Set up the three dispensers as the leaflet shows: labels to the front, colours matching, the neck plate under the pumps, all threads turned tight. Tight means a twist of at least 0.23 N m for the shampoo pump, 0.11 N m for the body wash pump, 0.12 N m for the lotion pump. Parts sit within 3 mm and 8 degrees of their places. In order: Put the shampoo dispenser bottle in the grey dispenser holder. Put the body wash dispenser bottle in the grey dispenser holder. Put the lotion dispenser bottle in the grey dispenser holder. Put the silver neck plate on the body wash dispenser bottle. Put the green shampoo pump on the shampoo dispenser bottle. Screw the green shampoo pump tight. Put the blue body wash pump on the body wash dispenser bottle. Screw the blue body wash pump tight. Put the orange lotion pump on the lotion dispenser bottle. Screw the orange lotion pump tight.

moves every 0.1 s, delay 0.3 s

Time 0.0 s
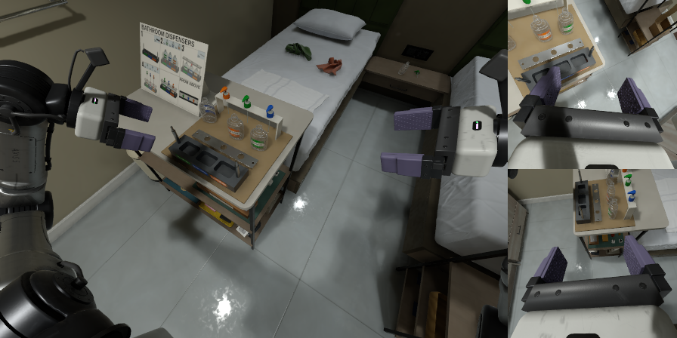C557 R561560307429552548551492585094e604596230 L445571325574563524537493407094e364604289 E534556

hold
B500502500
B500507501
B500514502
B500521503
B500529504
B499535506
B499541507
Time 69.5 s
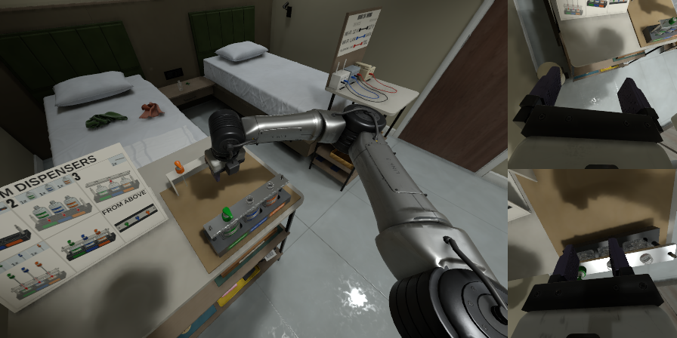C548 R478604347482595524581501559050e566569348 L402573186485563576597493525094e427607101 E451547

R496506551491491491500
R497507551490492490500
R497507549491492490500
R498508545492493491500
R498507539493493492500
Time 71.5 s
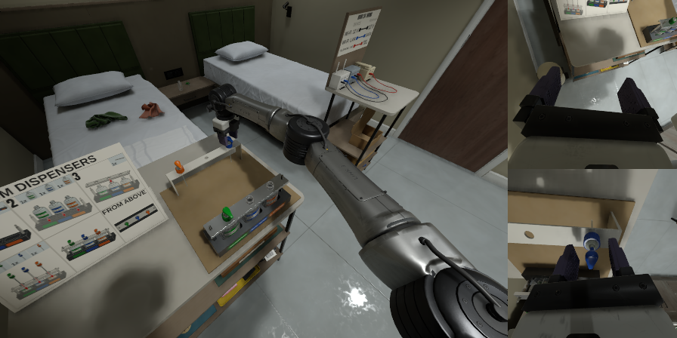C548 R475620401500600500558500582050e533574344 L402573186485563576597493525094e427607101 E451547

hold
R500499500500500500460
R500500500500500500460
R500500500500500500460
hold
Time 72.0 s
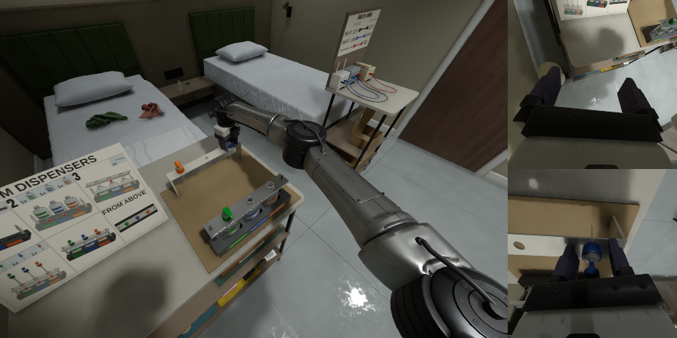C548 R475626401500600500558500581050e533577344 L402573186485563576597493525094e427607101 E451547

R500500500500500500460
R500500500500500500462
hold
hold
hold
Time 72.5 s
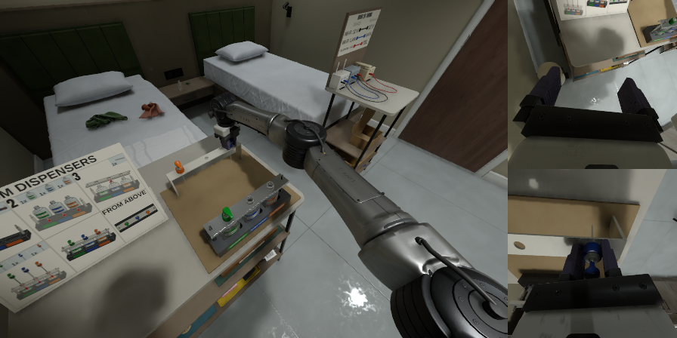C548 R475626401500600500558500581028e533577344 L402573186485563576597493525094e427607101 E451547

hold
R500487500
R500473500
R500457501
R500448500
R501443497
R502447493499496499500
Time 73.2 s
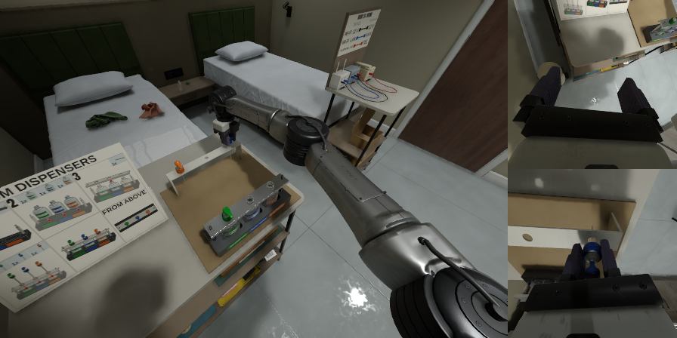C548 R475619401500600500558500581028e533574344 L402573186485563576597493525094e427607101 E451547

R505464483499479499500
R508482473500461500500
R513495465500452500500e544499510
R514499461499449500500
R513501460499448500500
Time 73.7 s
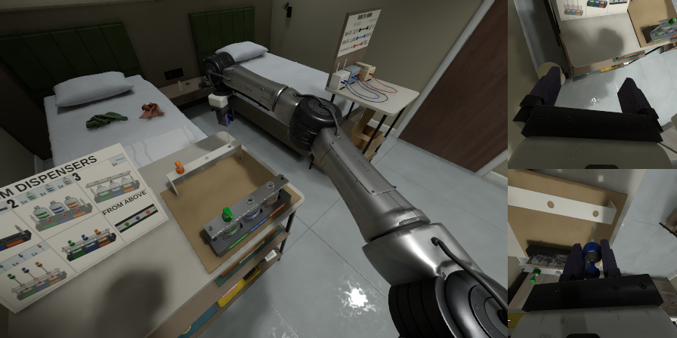C548 R476594396500600500540500592028e536562344 L402573186485563576597493525094e427607101 E451547

R513501460499448500500
R514501459499448500500
R514501460499447500500
R513501460499447500500
R512501460499448500500
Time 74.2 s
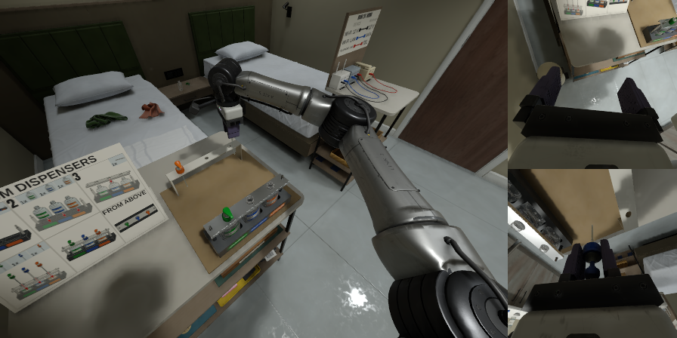C548 R483593376500600501450499587028e557562348 L402574186485563576597493525094e427607101 E451547

R513501459499448499500e518500499
R513501459499448499500e516500499
R513501460499447500500e514502499
R513502460499448500500e513503499
R513501460499449500500e512502499
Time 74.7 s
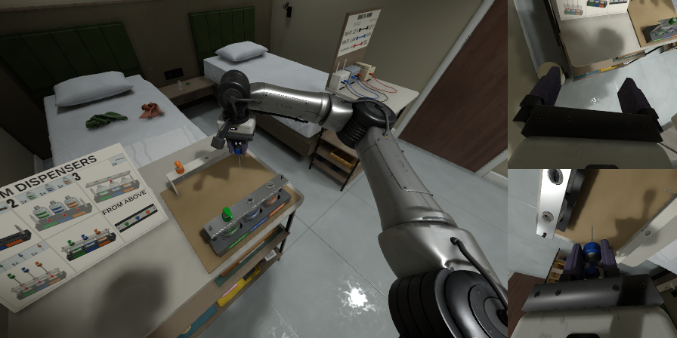C548 R490593355500600500400500509028e569564348 L402574186485563576597493525094e427607101 E451547

R512500463499452500500e509501499
R509501472499463500500e506500499
R506501482499476499500
R503500491500488500500
R500500497500496500500
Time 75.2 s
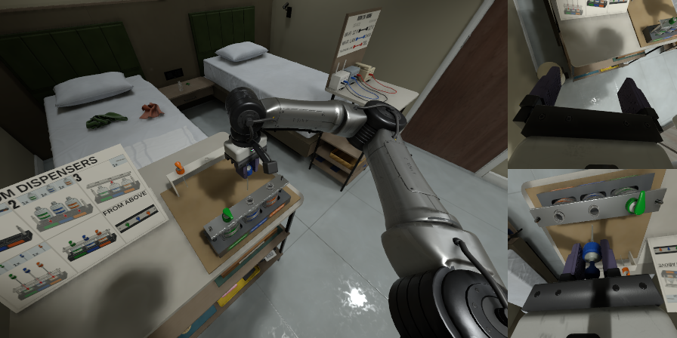C548 R496594335500600500432500427028e575565347 L402574186485563576597493525094e428608102 E451547

R500501500
hold
R500502500
R500509499
R500518499
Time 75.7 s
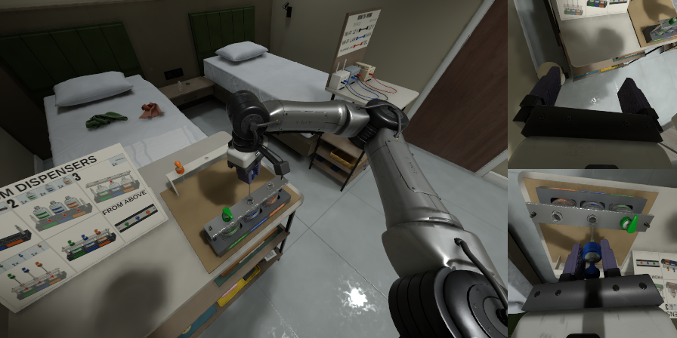C548 R498593331500600500444500417028e576565347 L402574186485563576597493525094e427607101 E451547

R500525499
R500528500
R500528500
R500528500
R500524500
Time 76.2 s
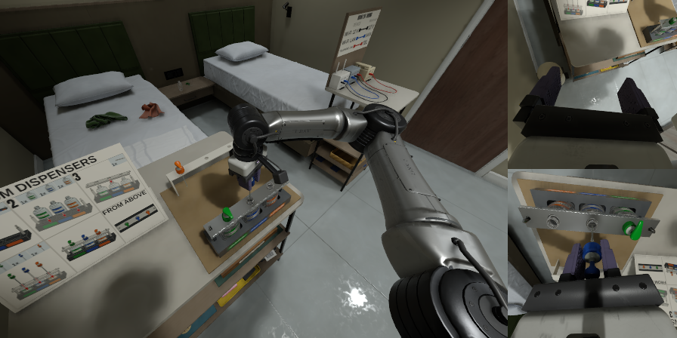C548 R497602331500600500444500417028e576567347 L402574186485563576597493525094e427607101 E451547

R500518500
R500510500
hold
hold
hold
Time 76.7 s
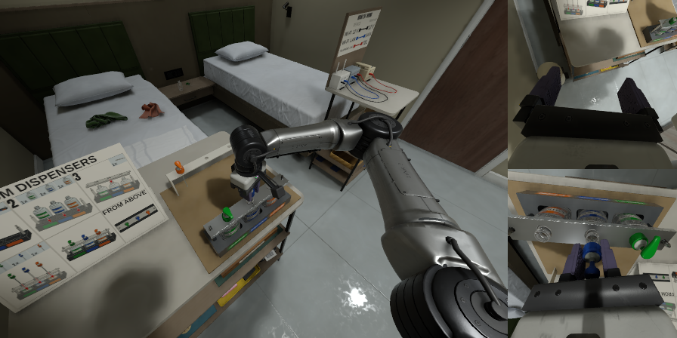C548 R497614331500600500444500417028e577573347 L402574186485563576597493525094e427607101 E451547

R500501500
R500503500
R500505500
R500506500
R500506500
R500506500
R500506500
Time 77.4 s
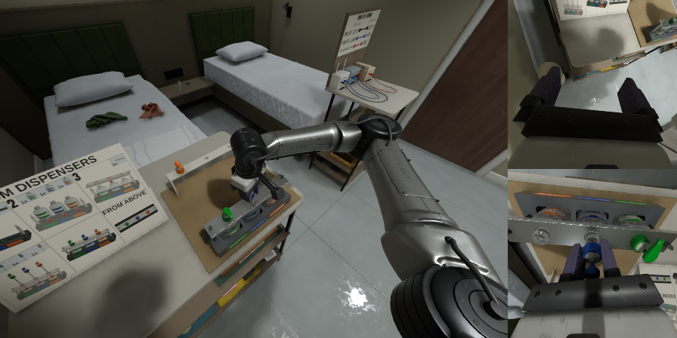C548 R497616331500600500444500417028e577574347 L402574186485563576597493525094e427607101 E451547

R500506500
R500505500
R500505500
R500506500
R500506500
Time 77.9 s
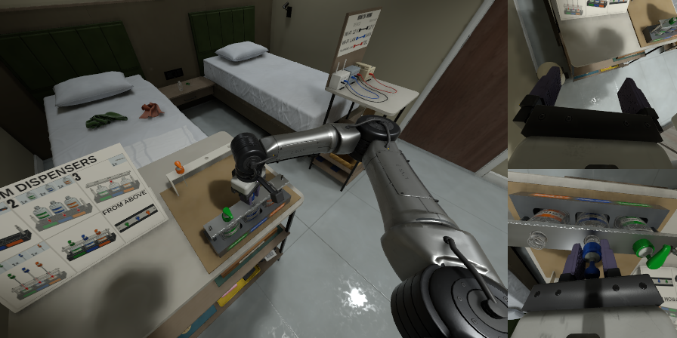C548 R497619331500600500444500417028e577575347 L402574186485563576597493525094e427607101 E451547

R500506500
hold
hold
hold
R500501500500514500500
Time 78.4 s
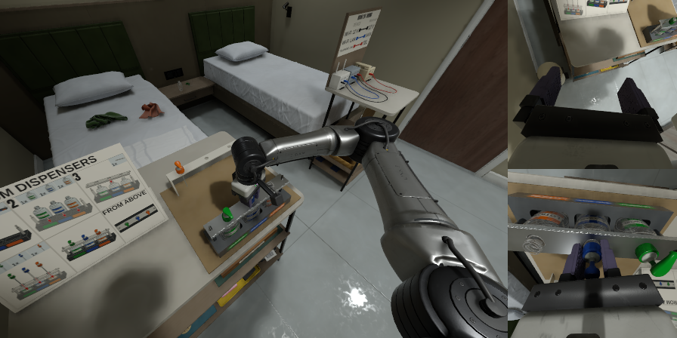C548 R497622331500600500444500417028e577576347 L402574186485563576597493525094e427607101 E451547

R500501500500529500500e499497500
R500501499500542500500
R500501499500551500500
R500501500500556500500
R500501500500557500500
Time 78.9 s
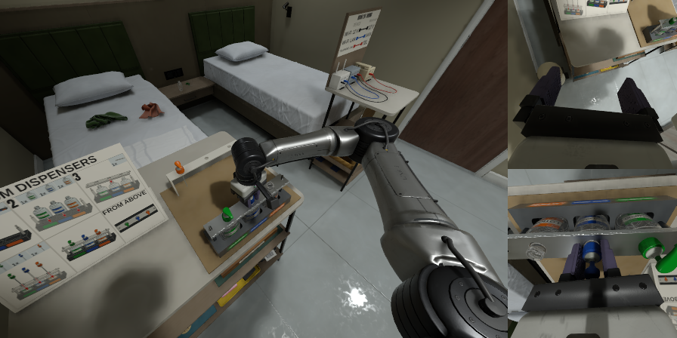C548 R497622331500600500428500430028e577576347 L402574186485563576597493525094e427607101 E451547

R500501500500557500500e501499500
R500501500500556500500
R499501500500557500500
R499501500500557501500
R499501500500556501500
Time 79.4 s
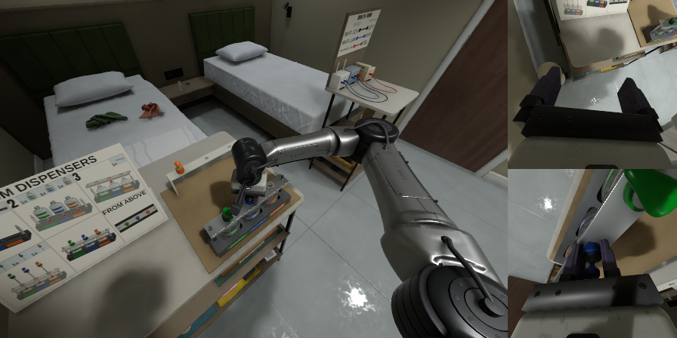C548 R497622331500600500403500523028e578576347 L402574186485563576597493525094e427607101 E451547

R499501500500556501500e502499500
R499501500501557500500
R499501500501557500500
R499501499500557500500
R500501500500557501500
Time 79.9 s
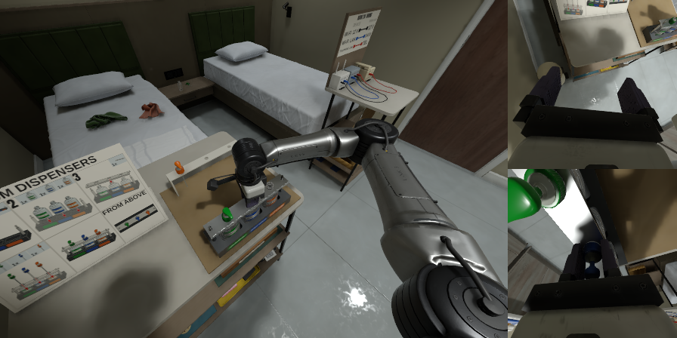C548 R497622331500600499470501595028e578577347 L402574186485563576597493525094e427607101 E451547

R500501500500557500500e500499500
R500501500500557500500
R500501500501556500500
R500501500501556500500
R500501501500557500500
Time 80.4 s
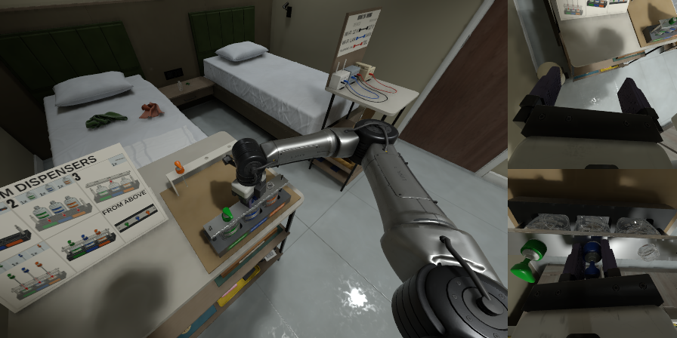C548 R497622331500600500568500573028e578577347 L402574186485563576597493525094e427607101 E451547

R500501501500557500500e499499500
R500501501500557500500
R500501500500555499500
R500501500500547499500
R500500500500537500500
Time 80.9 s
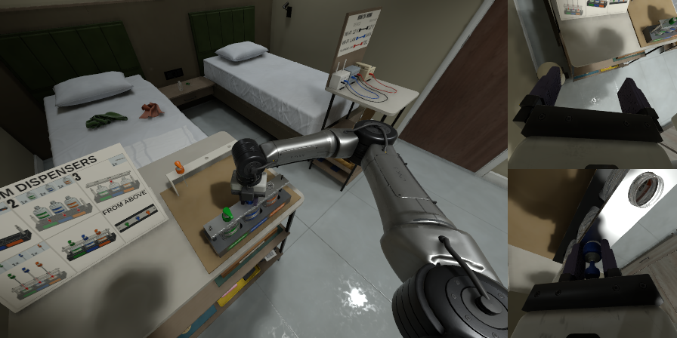C548 R497623331500600500598500479028e578578347 L402574186485563576597493525094e427607101 E451547

R501500500500525500500
R501500500500516500540
R500500500500508500540
R500499500500500500540
R500499500500487499540
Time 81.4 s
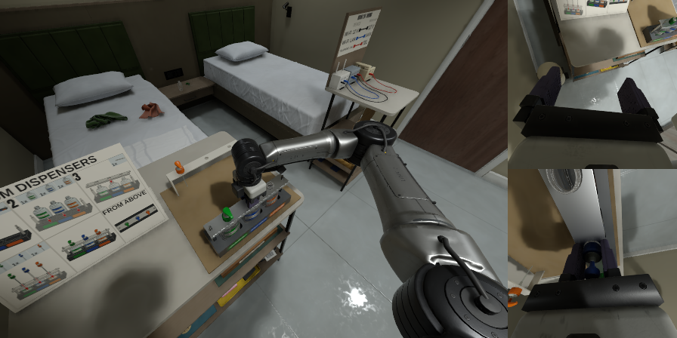C548 R497623331500600500555500417028e577579347 L402574186485563576597493525094e427607101 E451547

R500499500500472500540e498497500
R499500500500457500500
R500500500500447500500
R500500500500442500500
R500500500500441500500e500497500
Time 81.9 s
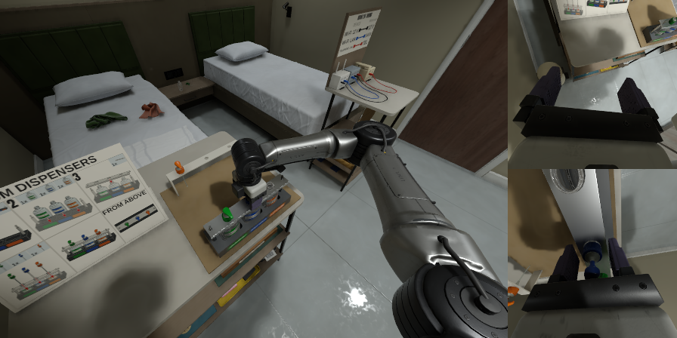C548 R497622331500600500566500425055e577578347 L402574186485563576597493525094e427607101 E451547

R500500500500441500500
R500500500500441501500
R500501500500442501500
R500500500500441500500e502497501
R500500500500441500500
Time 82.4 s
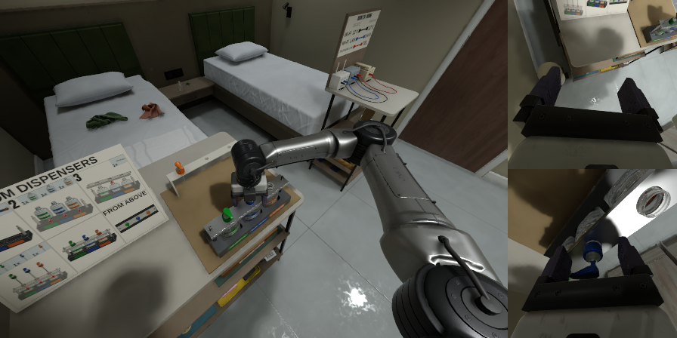C548 R497623331501600500598499518077e577578347 L402575186485563576597493525094e428608102 E451547

R500499501500442500500
R500499500500441500500
R500501500500441500500
R500500500500441500500e501497500
R500500500500442500500
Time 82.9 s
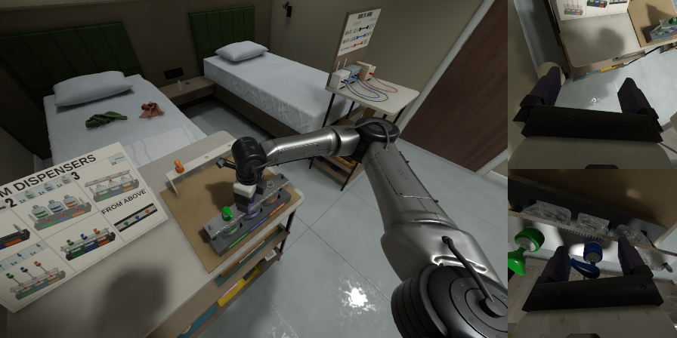C548 R497621331500600500530500595077e578576347 L402573186485563576597493525094e427606101 E451547

R500500500500442500500
R500501500500441500500
R500499500500441500500e499498500
R500500500500441500500
R500500500499441500500
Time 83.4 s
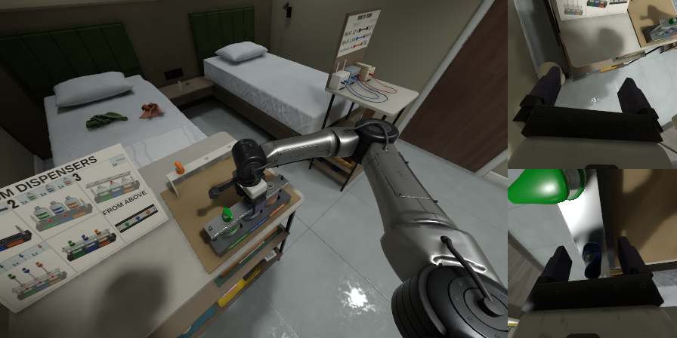C548 R497623331500600500430500572077e578577347 L402574186485563576597493525094e427608101 E451547

R500500500499441500500
R500500500500441500500e499498500
R500500500500441500500
R500500500500442500500
R500500500500443500500
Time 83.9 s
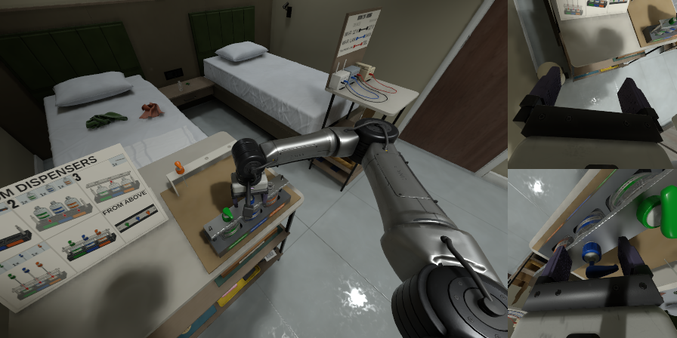C548 R497623331500600499404500472077e578577347 L402574186485563576597493525094e427608101 E451547

R500500500500451500500e501497501
R500500500500460500474
R500499500500471500500
R500499500500481500460
R500501500500490500460
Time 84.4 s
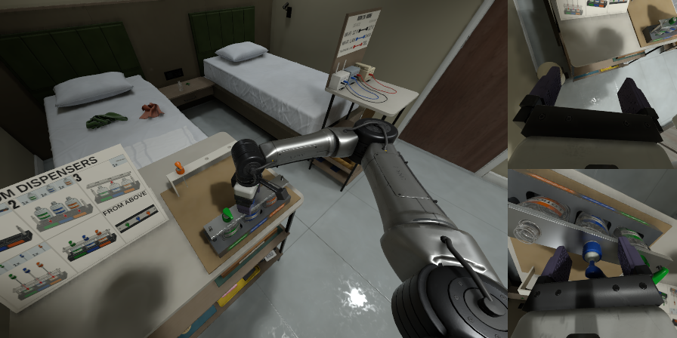C548 R497623331500600499475500403077e577576347 L402574186485563576597493525094e427607101 E451547

R500501500500497500460
R500500500500500500460
R500500500500500500460
R500500500500500500460
R500500500500500500461
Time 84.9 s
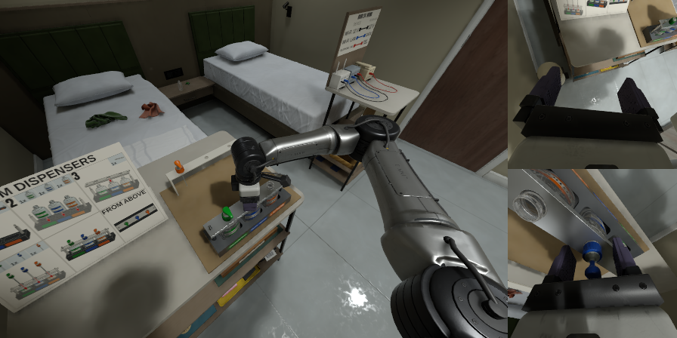C548 R497622331501600500506500400057e577575347 L402573186485563576597493525094e427606101 E451547

hold
hold
hold
R500500500500514500500
R500501500500529500500
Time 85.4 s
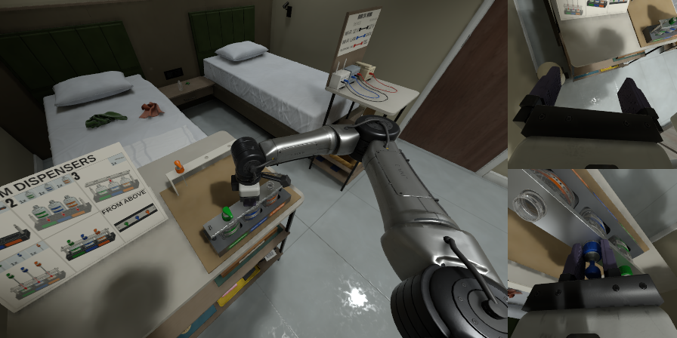C548 R497622331501600500507500400028e577575347 L402573186485563576597493525094e427606101 E451547

R500501500500543500500
R500501500500552500500e502498500
R500501500500556500500
R500501500500557500500
R500501500500558500500
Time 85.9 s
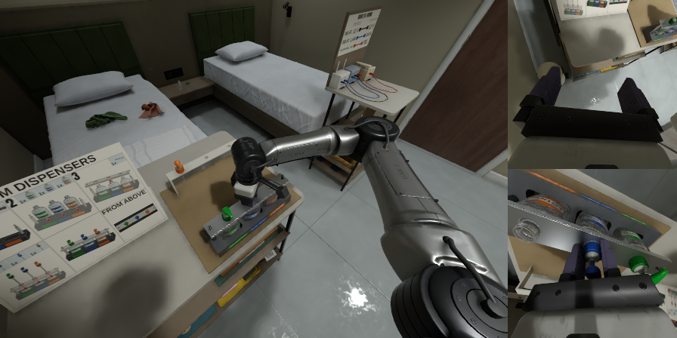C548 R497622331500600499460500408028e577575347 L402573186485563576597493525094e427607101 E451547

R500501499500558500500
R500501499500557500500
R500501500500557500500e501499500
R500501500500557500500
R500501500500558500500
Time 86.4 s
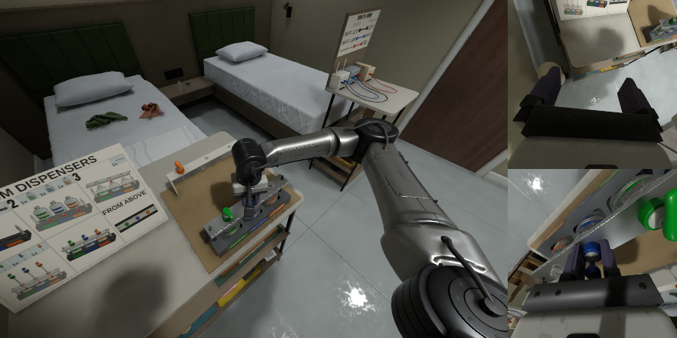C548 R497623331500600500401500489028e578577347 L402574186485563576597493525094e427607101 E451547

R499501500500558500500
R499501500500557500500e499500500
R499501500500557500500
R499501500501558501500
R499501500501558501500
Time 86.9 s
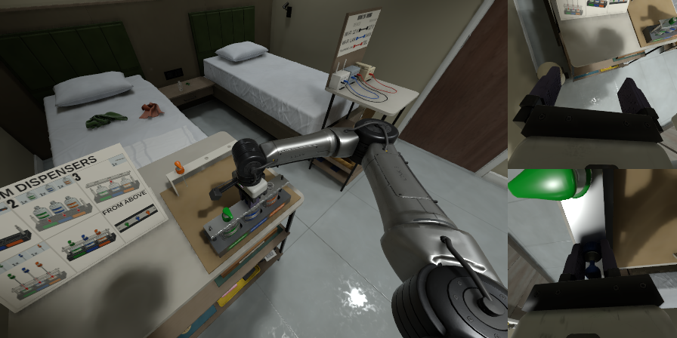C548 R497623331500600499442500581028e578577347 L402574186485563576597493525094e427607101 E451547

R499501500501557500500e499500500
R499501500500557500500
R499501501500556501500
R500501501501551501500
R500501501501543500500e499500500
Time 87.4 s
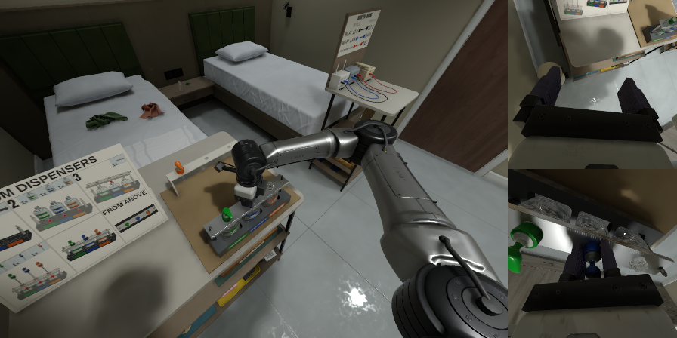C548 R497624331500600500542500591028e578578347 L402574186485563576597493525094e428608102 E451547

R499501501501534500500
R499501501500527500500
R500501501500521500500
R500501501501516500500
R500501501501511500500
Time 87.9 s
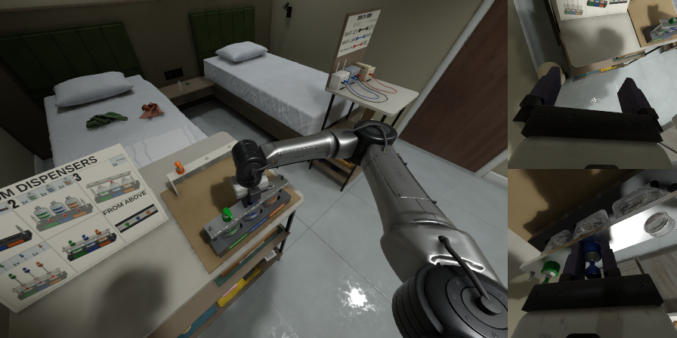C548 R497623331500600500594500534028e578578347 L402574186485563576597493525094e428608102 E451547

hold
hold
R500501500500490500500
R500501500500479500500
R500501500500479500500
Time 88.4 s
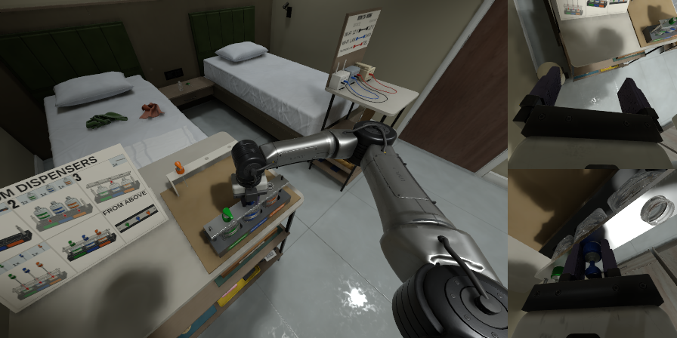C548 R497623331500600500598500517028e577579347 L402574186485563576597493525094e428608101 E451547

R500501499500487500522
R500501499499494500500
hold
hold
hold
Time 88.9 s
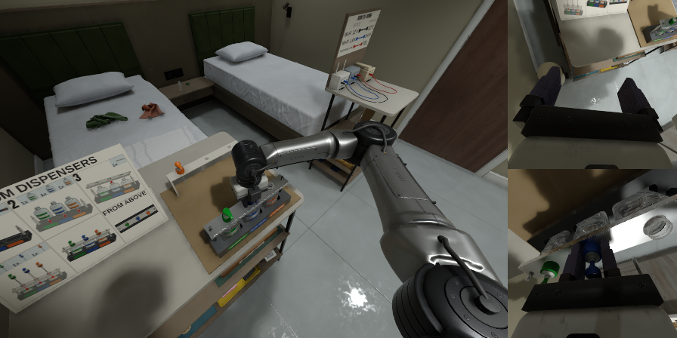C548 R497623331500600501591499542028e578579347 L402574186485563576597493525094e428608101 E451547

hold
R500498500
R500488500
R499476501e498489501
R493464504501499501500e493484502
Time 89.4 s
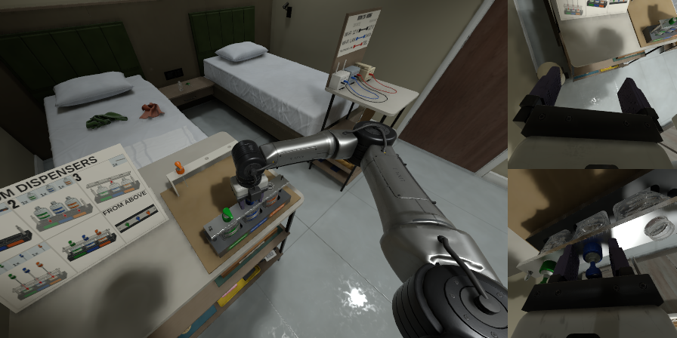C548 R497624331500600500591500542050e578579347 L402574186485563576597493525094e428608101 E451547

R486459508503498503500e489482503
R472469516508494506500
R459483524513490510500
R451492527515488512500
R450497528516488513500
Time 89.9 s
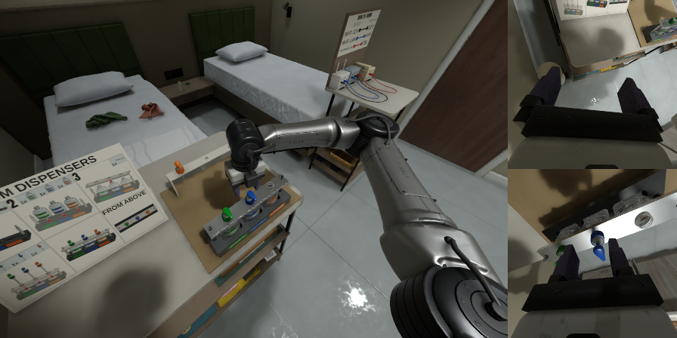C548 R493607333497600504590501545050e575572347 L402573186485563576597493525094e427607101 E451547

R452500527514488511500
R452502527510488507500
R453504525501489499500
R454506524494490491500
R455507524491490488500
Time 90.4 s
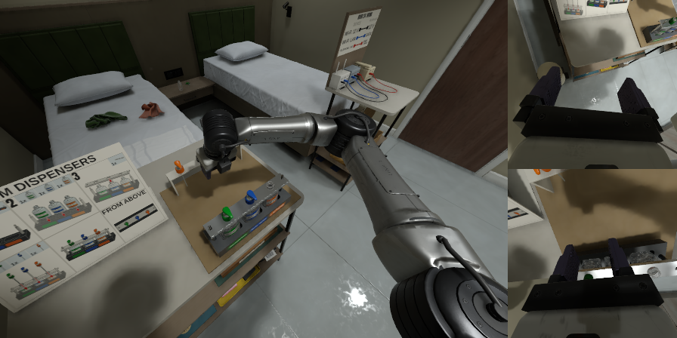C548 R468604348475594525577504563050e561571348 L402573186485563576597493525094e427607101 E451547

R456507523491490488500
R461508520492492489500
R466508517493493490500
R471507515494494492500
R477505512496495493500
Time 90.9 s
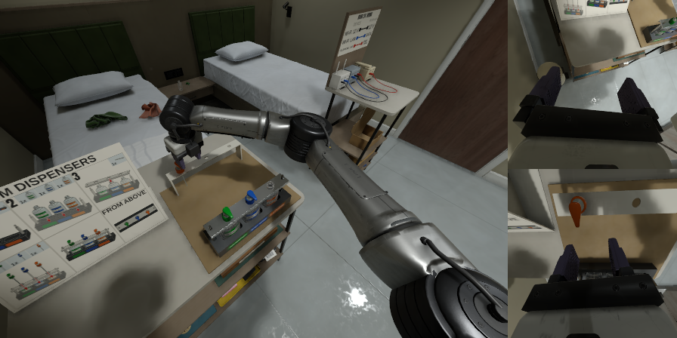C548 R445607360488599509565501576050e534571344 L402573186485563576597493525094e427607101 E451547

R486504508497496495500
R494503503
hold
R501501501
hold
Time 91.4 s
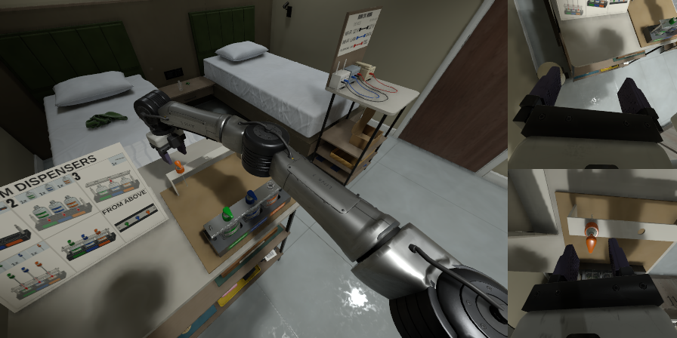C548 R433609366500600499557501582050e507569331 L402573186485563576597493525094e427607101 E451547

R499506500
R500518500
R500527500
R501528500
R500525499
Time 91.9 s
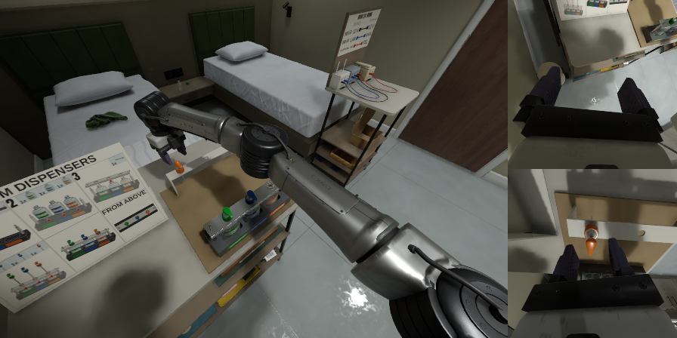C548 R433611366500600500557500582050e506569330 L402573186485563576597493525094e427607101 E451547

R500522500
R500517500
R500509500
hold
hold
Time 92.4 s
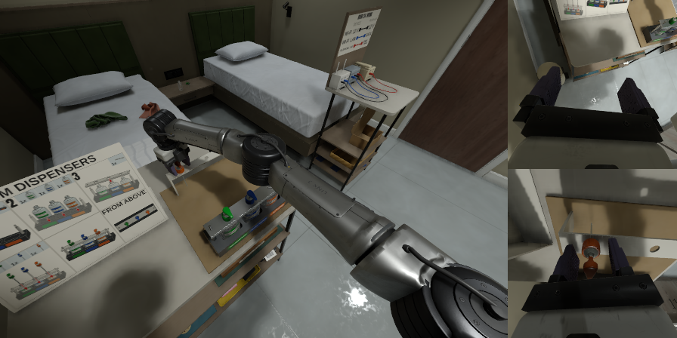C548 R433624366500600500557500582050e506576330 L402573186485563576597493525094e427607101 E451547

R500500500500500500460
R500500500500500500460
R500500500500500500460
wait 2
R500500500500500500460
R500500500500500500467
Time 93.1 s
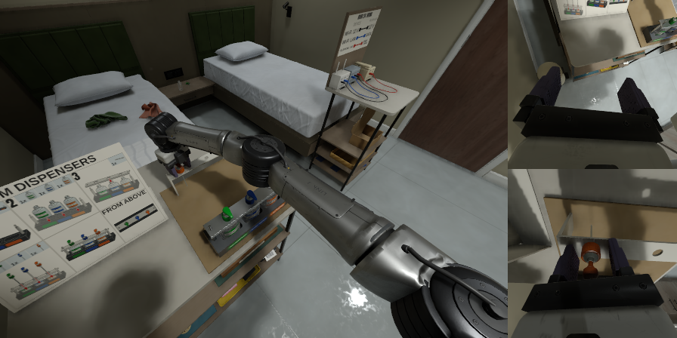C548 R433626366500600500557500582046e506577330 L402573186485563576597493525094e427607101 E451547

hold
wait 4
R500487500
R500472500
R500457501
R500449500
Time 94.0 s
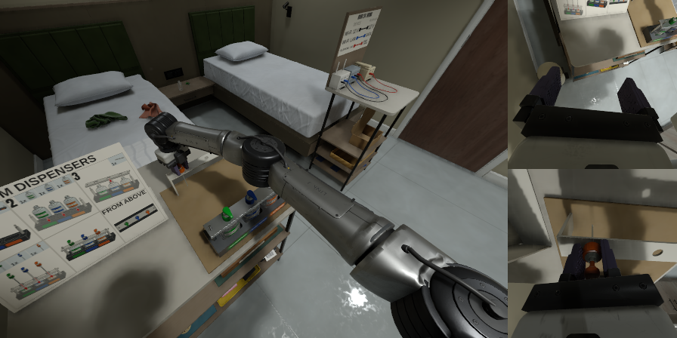C548 R433626366500600500557500582028e506577330 L402573186485563576597493525094e427607101 E451547

R502444499
R507447498500497500500
R519463495500480500500
R532481492500461500500
R542494490500451500500
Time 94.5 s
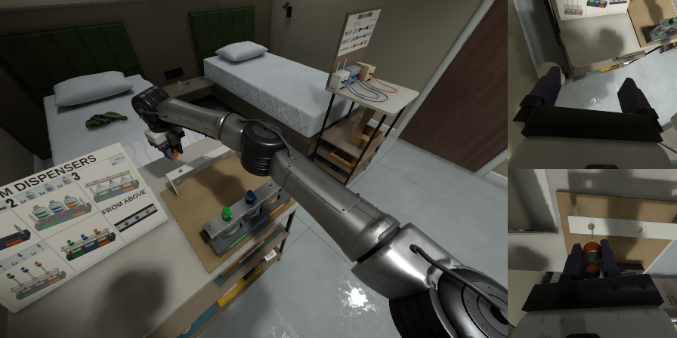C548 R433603366500600500557500582028e506566330 L402573186485563576597493525094e427607101 E451547

R547499488499449499500
R547501488499448499500
R547501488499447500500
R547501488499447500500
R548502487499448499500e549502509
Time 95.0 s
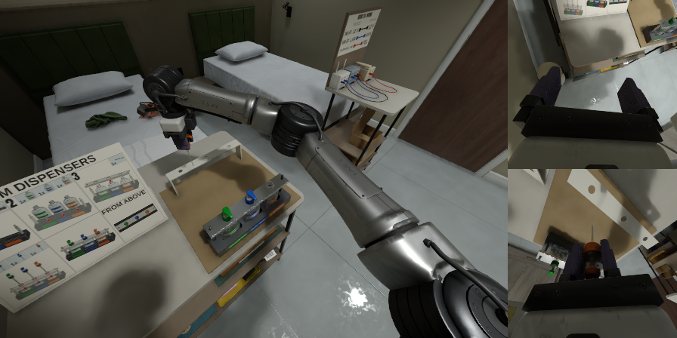C548 R450592362500600501495499600028e528563342 L402573186485563576597493525094e427607101 E451547

R547502487499448499500e549500506
R547501488500447499500e546504504
R547500488500447499500e547503501
R547502488499448499500
R547502488499448500500
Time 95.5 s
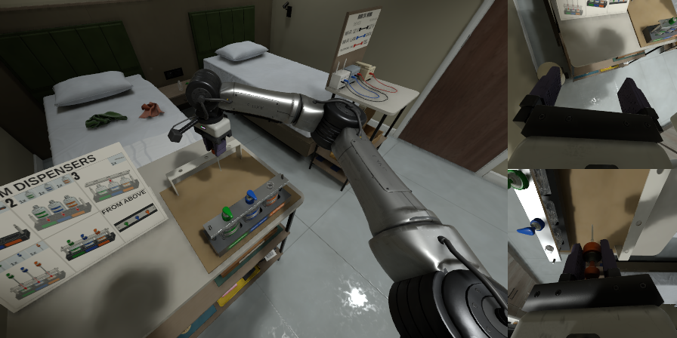C548 R475592355500600500416499554028e554564348 L402573186485563576597493525094e427607101 E451547

R547500488499448500500
R546500488500449499500
R543501489500452499500
R533501492499463499500
R521501494499475499500
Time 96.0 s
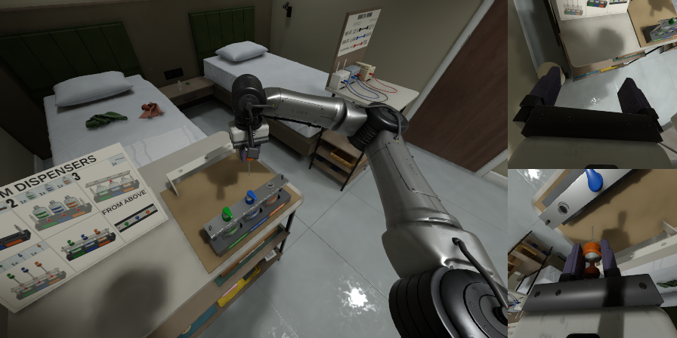C548 R500593349499600500408500462028e579567347 L402573186485563576597493525094e427607101 E451547

R510501497500487500500
hold
hold
hold
R499509500
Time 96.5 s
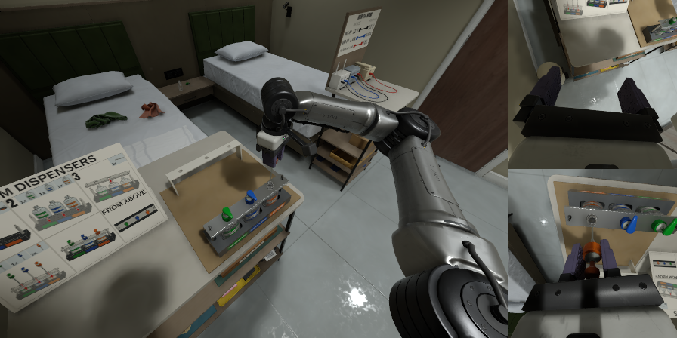C548 R514593345500600500444500417028e593568343 L402573186485563576597493525094e427607101 E451547

R499519500500501500500
R500525500
R500527500e505504499
R500528500e504504498
R500528501e502504499
